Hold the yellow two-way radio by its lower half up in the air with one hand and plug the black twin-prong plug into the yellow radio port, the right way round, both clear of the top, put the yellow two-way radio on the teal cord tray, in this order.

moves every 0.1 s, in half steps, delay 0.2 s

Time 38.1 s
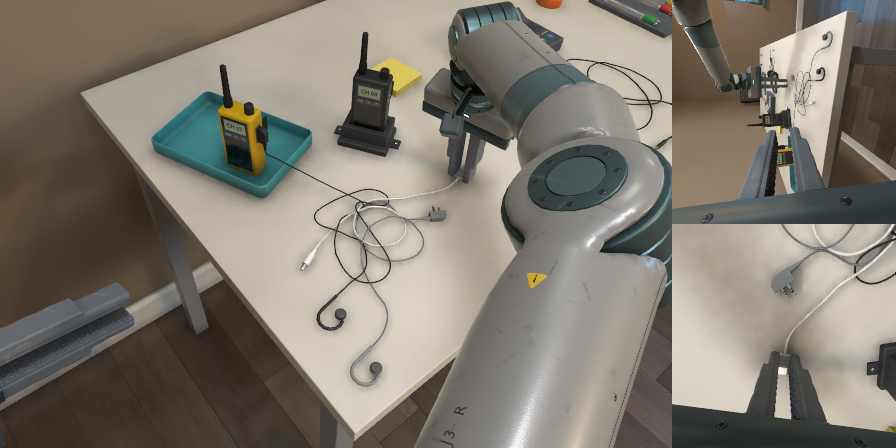C550 R554651403512598517420499560014e546570307 L454614318567526570494595470018e336628241

hold
R498484495
R498460492500504500500
R488450480498516503500
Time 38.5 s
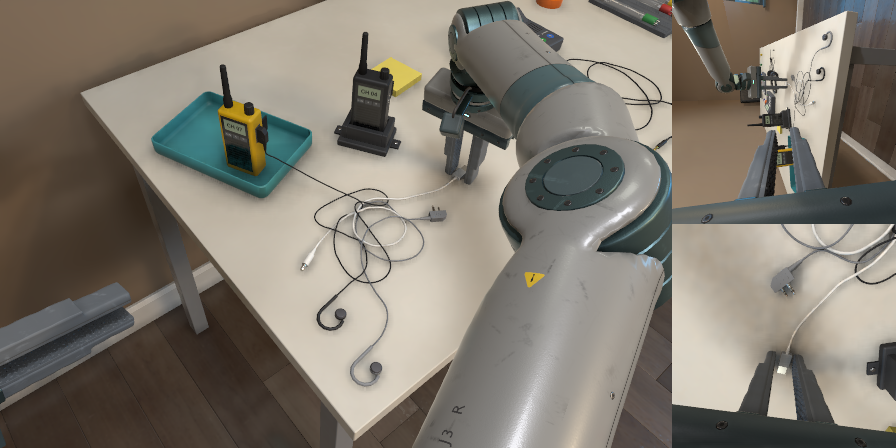C550 R554651403512598517420499560023e546569307 L454614318567526570494595470018e336628241

R474460460496534507500
R462478445493552512500
R457492437492560514500
R455496434491564516500e513478484
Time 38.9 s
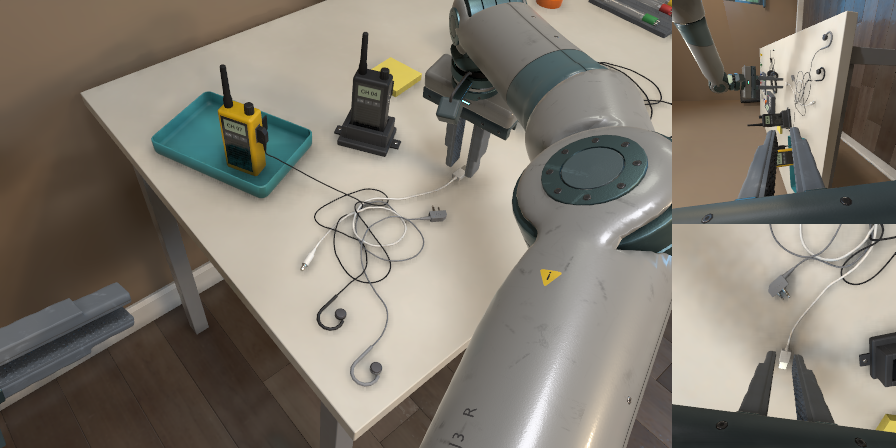C550 R551645399511598514428498570023e549565305 L454614318567526570494595470018e336628241

R453498433490564515500e513482484
R452498434490564515500
R455502436490562515500
R463512447492550514500
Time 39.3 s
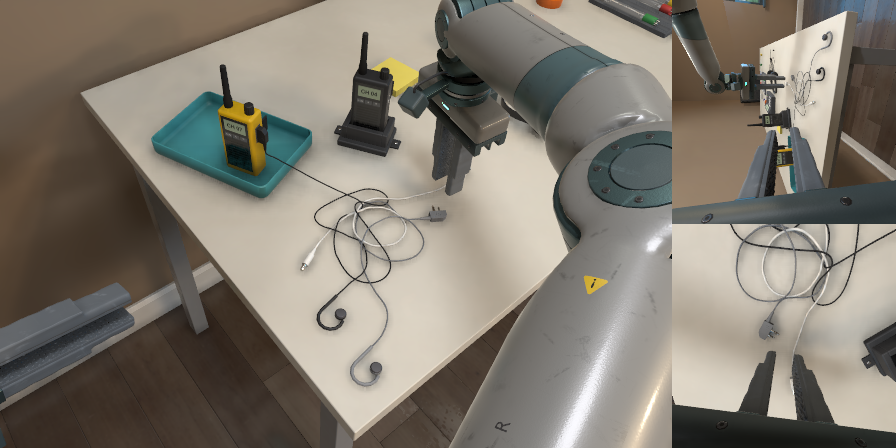C550 R543645389506600506460497592023e553561301 L454614318567526570494595470018e336628242

R476526466495532509500
R489534483497516505500
R495532493
R497522496
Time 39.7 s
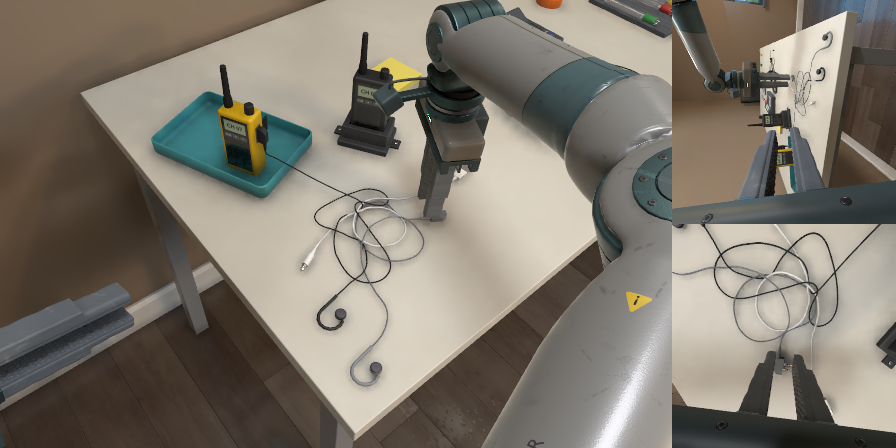C550 R537648381500600501487499599023e556562299 L455614318567526570494595470018e336628241

R499510497
R499502497500500500477
hold
hold
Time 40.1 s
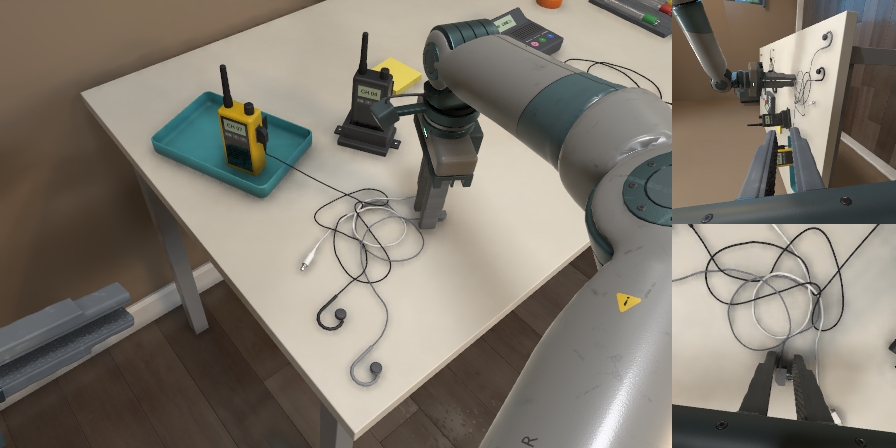C550 R537652381500600500489500599023e556563299 L454614318567526570494595470018e337628242

hold
R504496500502492501500
R512492507502480501500
R518492512500470500500
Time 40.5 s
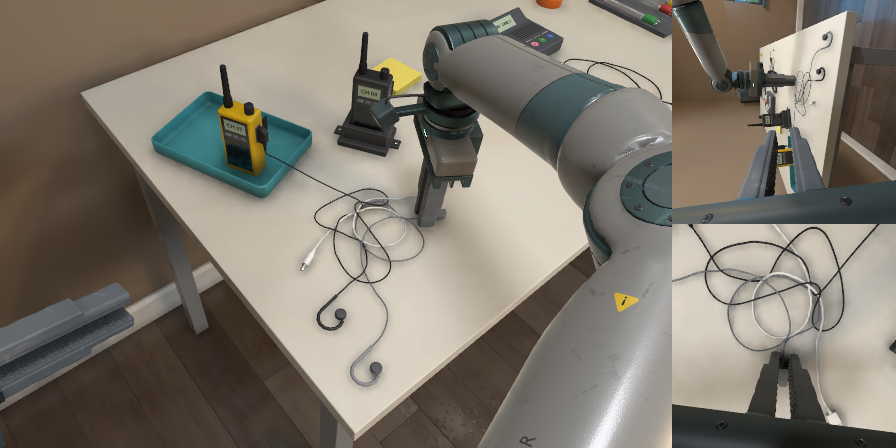C550 R537652381499600500486500599013e556563300 L454614318567526570494595470018e337628242

R522492514501464498500
R523494517501462498500
R523496517501462498500
R523498517500464500500
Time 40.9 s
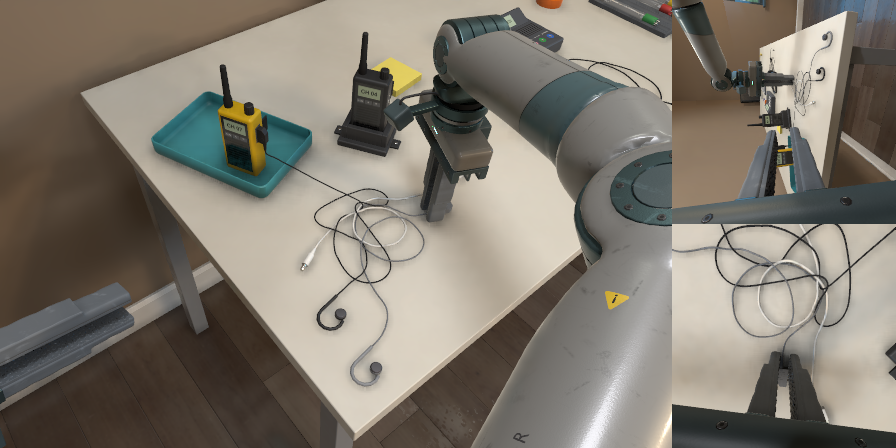C550 R541651384500600500465500594013e554564301 L454614318567526570494595470018e337628242

R521500516500466500500
R517502511501474498500
hold
R504498500503494499500
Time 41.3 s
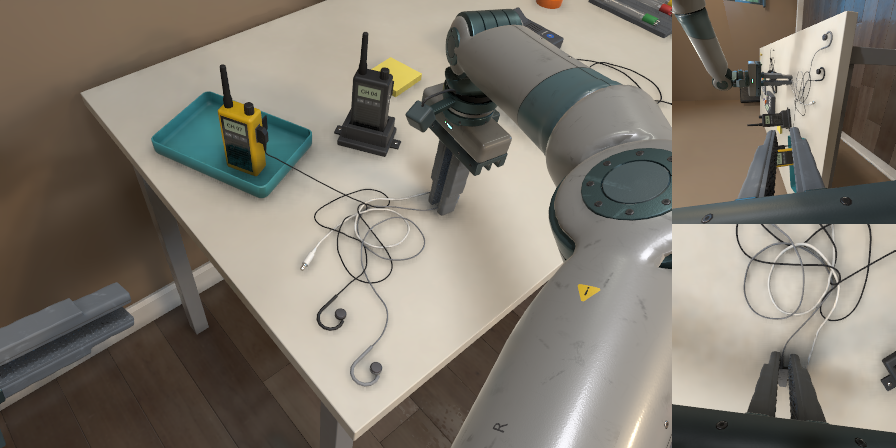C550 R545652387500600500448500586013e552567303 L454614318567526570494595470018e337628242

hold
hold
hold
hold
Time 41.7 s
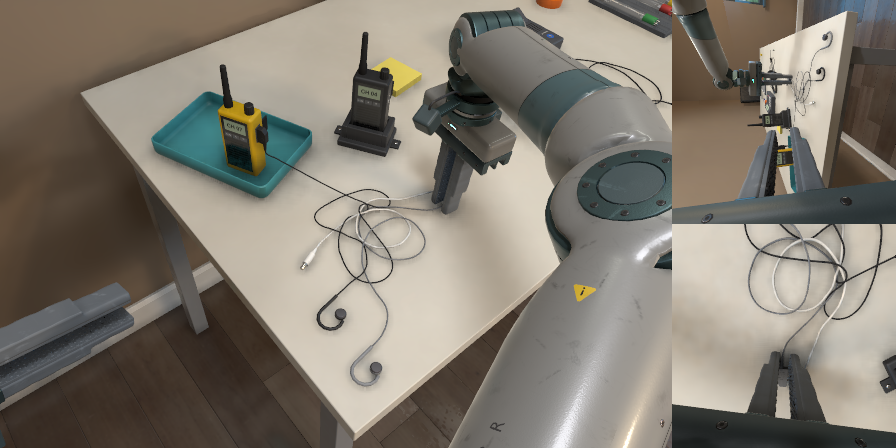C550 R545652387500600501447499585013e552567303 L454614318567526570494595470018e336628241

hold
R508494493500486500500
R517494491500474500500
R522494489500464500500
R523494488500462500500
R519496490500466500500
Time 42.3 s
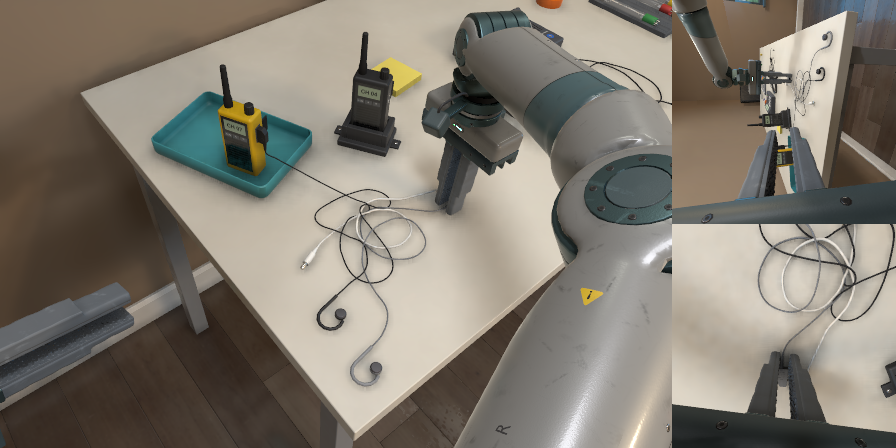C550 R548652386500600500434499576013e554567302 L455614318567526570494595470018e337628242

R517500491500472500500
hold
hold
hold
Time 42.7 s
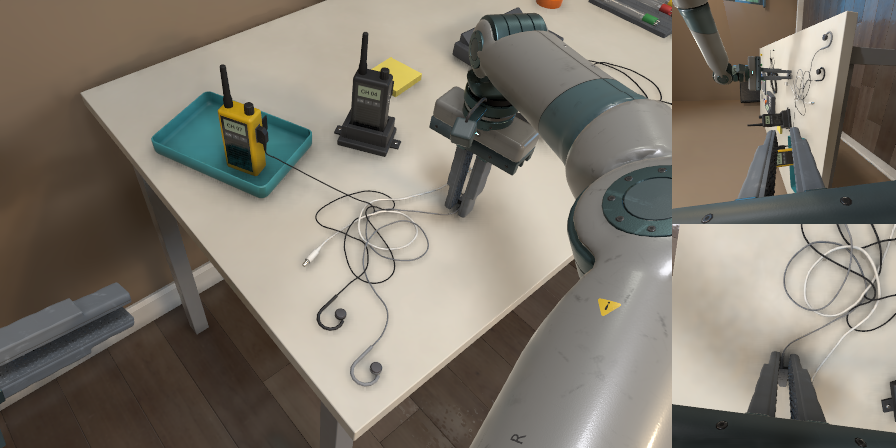C550 R551652385499600500424499565013e555568301 L454614318567526570494595470018e336628241

hold
R500498496500498500510
hold
hold
hold
